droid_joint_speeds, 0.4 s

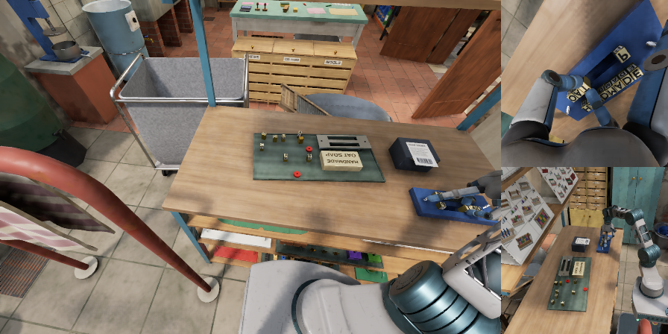R joints 77 -33 33 81 0 65 -44, 418 -479 53, 1 0 -100, 100 0 1, 13, tips 0 -17 157, 128 0 134, 0 16 157, -128 0 135. Torso joints 547. Base. Camera 14 174 651, 60 9 -79, 15 -99 0

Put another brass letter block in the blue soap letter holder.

[-0.01, 0.01, -0.01, -0.01, 0.00, 0.03, 0.00, 0.91, 0.000, -0.016, 0.006, 0.000, 0.000, 0.000, 0.000, 0.022, 0.013, 0.000, 0.000, 0.000, 0.000, 0.000, 0.000, 0.000]
